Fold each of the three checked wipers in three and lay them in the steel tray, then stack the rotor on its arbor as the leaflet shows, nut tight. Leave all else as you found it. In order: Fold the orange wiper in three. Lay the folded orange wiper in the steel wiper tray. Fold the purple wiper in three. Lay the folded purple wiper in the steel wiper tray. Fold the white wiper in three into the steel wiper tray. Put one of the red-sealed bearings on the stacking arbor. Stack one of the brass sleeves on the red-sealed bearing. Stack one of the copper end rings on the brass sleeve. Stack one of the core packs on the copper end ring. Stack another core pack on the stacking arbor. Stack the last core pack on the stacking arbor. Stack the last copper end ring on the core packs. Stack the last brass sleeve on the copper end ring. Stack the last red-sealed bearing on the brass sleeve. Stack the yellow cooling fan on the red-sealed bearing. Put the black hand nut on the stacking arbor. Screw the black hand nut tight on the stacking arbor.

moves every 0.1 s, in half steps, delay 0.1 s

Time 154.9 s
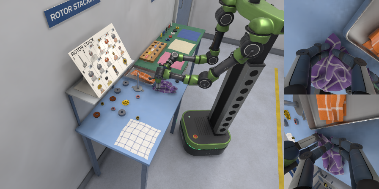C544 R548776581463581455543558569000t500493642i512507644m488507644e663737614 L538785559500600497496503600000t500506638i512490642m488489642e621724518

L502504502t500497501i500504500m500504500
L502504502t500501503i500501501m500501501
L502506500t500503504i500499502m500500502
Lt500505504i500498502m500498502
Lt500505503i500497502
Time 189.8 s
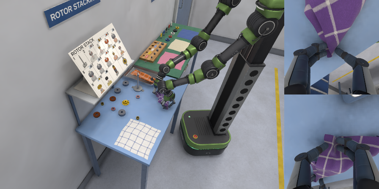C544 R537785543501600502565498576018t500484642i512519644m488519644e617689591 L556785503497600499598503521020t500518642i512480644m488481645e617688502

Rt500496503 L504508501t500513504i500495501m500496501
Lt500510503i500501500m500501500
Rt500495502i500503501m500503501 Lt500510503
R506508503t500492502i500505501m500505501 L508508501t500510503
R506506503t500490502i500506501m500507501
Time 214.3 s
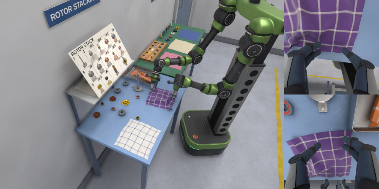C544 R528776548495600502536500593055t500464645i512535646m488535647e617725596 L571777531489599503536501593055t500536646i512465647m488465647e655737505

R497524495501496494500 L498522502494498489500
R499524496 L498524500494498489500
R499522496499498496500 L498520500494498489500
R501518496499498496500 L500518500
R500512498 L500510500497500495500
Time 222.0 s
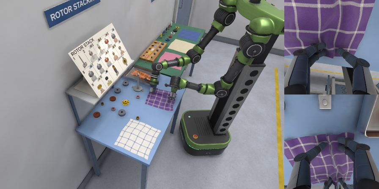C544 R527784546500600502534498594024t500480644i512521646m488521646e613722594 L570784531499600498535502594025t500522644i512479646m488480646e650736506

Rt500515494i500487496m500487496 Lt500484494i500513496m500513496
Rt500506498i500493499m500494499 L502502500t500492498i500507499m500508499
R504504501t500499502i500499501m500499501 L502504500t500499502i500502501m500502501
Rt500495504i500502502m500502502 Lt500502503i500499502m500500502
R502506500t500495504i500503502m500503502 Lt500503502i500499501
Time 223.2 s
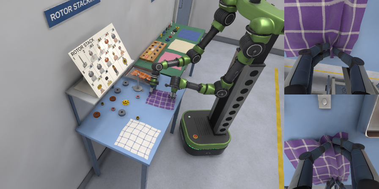C544 R527785546500600502534498594004t500490643i512511644m488511644e613722594 L570785531498600498535503594003t500510643i512488645m488490645e650736506

Rt500491502i500507502m500507502 Lt500510503i500494502m500492502
R504508503t500491502i500507502m500508502 Lt500510503i500494501m500493502
Rt500494503i500506503m500506503 Lt500508503i500497501m500496502
Rt500499501i500501501m500501501 Lt500505502m500497501
Rt500505498i500496499m500495499 L502508498t500499500i500504499m500502500
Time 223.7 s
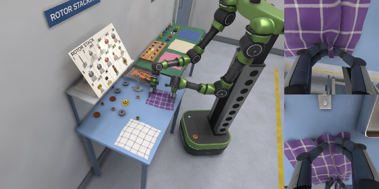C544 R527784546500600502534498594016t500483644i512515646m488516646e613722594 L570784531498600498535503594015t500515644i512483646m488483646e650736506

R504508503t500511496i500492497m500491497 L502506498t500494498i500507498m500505498
Rt500509497 Lt500492497i500509497m500507498
Ri500496499m500496499 Lt500494498i500506498
Rt500505499i500496500m500496500 L502504500t500492497i500507498m500507498
R504504501t500504499i500497500m500497500 L504504501
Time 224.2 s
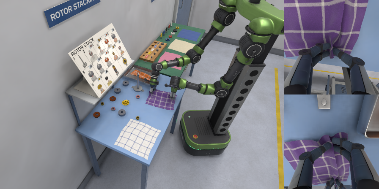C544 R527785546500600502534498594000t500491642i512509643m488509644e613722594 L570785531499600498535503594002t500509642i512490644m488489644e650736506

R504506501t500503499 L504506501t500495499
Rt500501500i500499500m500498500 Lt500496499i500504499m500503499
Rt500498501i500501501m500500501 Lt500498500i500503500m500503500
R502508500t500497501i500502501m500501501 Lt500499500i500502500m500502500
Rt500501500i500499500m500499500 L502508500t500495498i500506498m500505499
Rt500505498i500497499m500497499 L502508500t500492497i500507498m500507498
Rt500510495i500492497m500492497 Lt500486493i500512495m500512496
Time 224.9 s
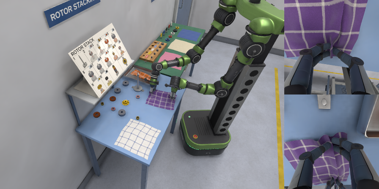C544 R527785546500600502534498594001t500490643i512508644m488508644e613722594 L570785531498600498535503594001t500508642i512491645m488490644e650736506

Rt500515492i500489495m500488495 Lt500484491i500514494m500514494
R504506501t500516491i500487494m500486494 L502506500t500483491i500515494m500515494
Rt500516492 Lt500483490i500515493
R504506501i500488495
hold
hold
R502508500t500516491m500487494
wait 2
L502508500
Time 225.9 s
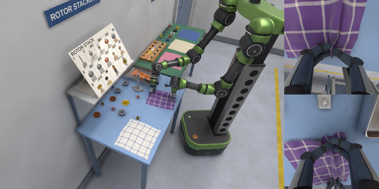C544 R527785546500600502534498594000t500494641i512505643m488506643e613722594 L570785531499600498535503594000t500507642i512492644m488491644e650736506

hold
R504506501
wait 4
L504506501
R502504500 L504504501
R502500500 L502500500502500500500
R502494500500500502500 L502494498504500503500
R502486500 L502486498506500503500
R502474498499500504500i500487494 L503476496505500505500
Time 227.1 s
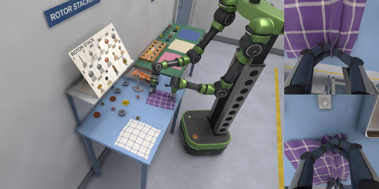C544 R527785546500600502534498594000t500494641i512505643m488506643e613722594 L570784530498600499535502594000t500507642i512493644m488491644e650736505

R502466498499500506500 L503466496507500507500
R502458498497500508500m500487494 L503458496504498511500
R501452496494500511500 L501454496501498516500m500515493
R499446496492498513500 L501448496497496520500
R499440494492498515500 L499442496494496523500
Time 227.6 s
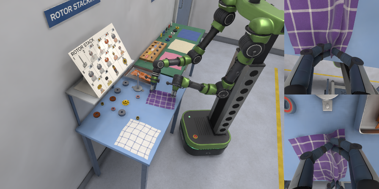C544 R527777545495600500534502594000t500494641i512505643m488506643e615724595 L570777530491600501534502594000t500507642i512493644m488491645e653736505

R497436495490498515500 L499438496494496527500
R497432495490498515500 L497434495493496529500
R496430499490498515500 L496430499494496527500
R496428501490498515500 L498428502494494525500
R493422509492496515500 L494424509495494521500
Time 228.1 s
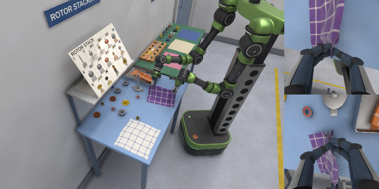C544 R526764544485599493532512594000t500494641i512505643m488506643e619726597 L569764529473596497530512595000t500507642i512493644m488491645e659737504

R490418515492496513500 L492420515495494519500
R487414520492496513500 L486416522493494517500
R484414524492496511500 L483414528493496517500
R481420529492496511500 L483418534494496515500
R480426535492496511500 L484426538496496515500
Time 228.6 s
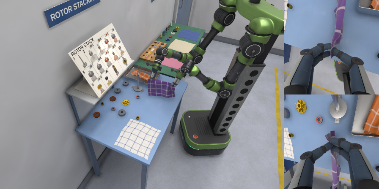C544 R523748547476596487528520594000t500494641i512505643m488506644e618726599 L566748532461592491525520595000t500507642i512493644m488491645e657737505

R482440538492498511500 L484440540496494514500
R484454540494498511500 L484454540496496512500
R487466545499500508500 L487466546499500508500
R490474553503502505500 L490474553500504502500t500483491
R494480564504504503500 L492480562502506498500
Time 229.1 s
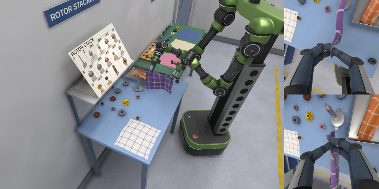C544 R519737555470594483525525593000t500494641i512505643m488506644e616726601 L562737540454588488521524595000t500507642i512493644m488491645e650736509

R498484575506506501500 L495484570503506494500
R501488583506506501500 L498486577505506495500
R502488589506506501500 L499488581505506495500
R500490589506506501500 L498490579505506495500
R497492587508506501500 L494492578505506495500
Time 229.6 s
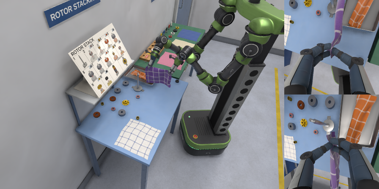C544 R518734571468594487528522593000t500494641i512505643m488506644e616726606 L561734555456590492526521594000t500507642i512493644m488491645e643734514

R491496582508506499500 L487496573503508492500
R486498577509506497500 L481498570504508490500
R478498574509506497500 L475498567504508488500
R474498573509508497500 L473498569504508486500
R470498574509508497500 L469498568504506486500
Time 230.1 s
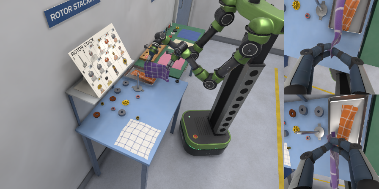C544 R515734587468595493532517593000t500494641i512505643m488506644e615725611 L557734570462592496531517593000t500507642i512493644m488491645e635730521

R468498574507508497500 L463496567504506486500
R465496569507506497500 L460496565504506488500
R461498567509506497500 L458496562504508488500
R458498562509506497500 L455498558504508486500
R456500560509506497500 L453500553504506486500
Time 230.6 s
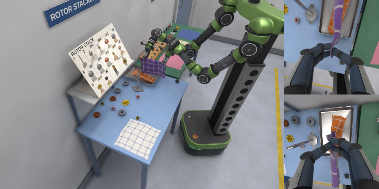C544 R507734602470596500537512592000t500494641i512505643m488506644e608722615 L549734583471596499537512592000t500507642i512493644m488491645e624723529

R455500554509506497500 L450502549504506485500
R454502549509506497500 L450502545504504485500
R455506544509504497500 L453504541504504486500
R458506538509504497500 L456506536502504488500
R462506533507504497500 L461508530502502490500
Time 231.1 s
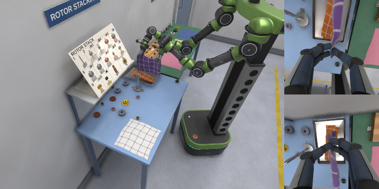C544 R497735613473596506541506591000t500494641i512505643m488506644e601716619 L539735593481598502541506591000t500507642i512493644m488491645e612713535

R467506527507504497500 L466506525504502490500
R473506520 L473506518503502492500
R477504515 L478504513503502494500
R484502510502502500500 L484502510
R491500507 L489500504
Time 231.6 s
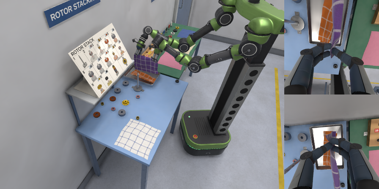C544 R491737618475596509543502590000t500494641i512505643m488506644e595711620 L532737598488599503543502590000t500507642i512493644m488491645e605704539

R498498502502500500500 L496498501500500498500
R500498500
hold
hold
L502498498
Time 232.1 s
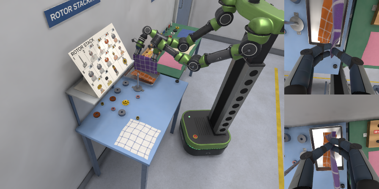C544 R490737619475596510543502590000t500494641i512505643m488506644e594710620 L531737599489599504543502590000t500507642i512493644m488491645e603702540

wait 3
R505498497 L503498496
hold
hold
R503496496
hold
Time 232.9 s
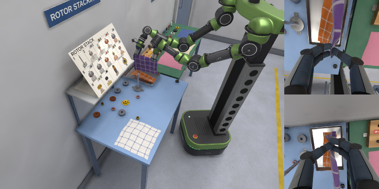C544 R490737619475596510543502590000t500494641i512505643m488506644e594710620 L531737599489599504543502590000t500507642i512493644m488491645e603702540

hold
R502498498 L502500498
R502502500502502500500 L500504498502502500500
R501504504502504500500 L498510500502504500500
R499510506502506500500 L496518499502506500500
R497514508502508498500 L492524497502508498500
R497518508502510498500 L491530494504508499500
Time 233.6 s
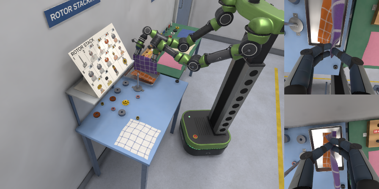C544 R490738619475596511544501590000t500494641i512505643m488506644e594710620 L530738599489599504544501590000t500507642i512493644m488491645e603702539

R497518506504510499500 L489532492504510499500
R498520502504512499500 L489532490504510499500
R497522493506510499500 L490530484506508499500
R494524485507508497500 L491528478509506497500
R492524476509506497500 L490528472509504495500
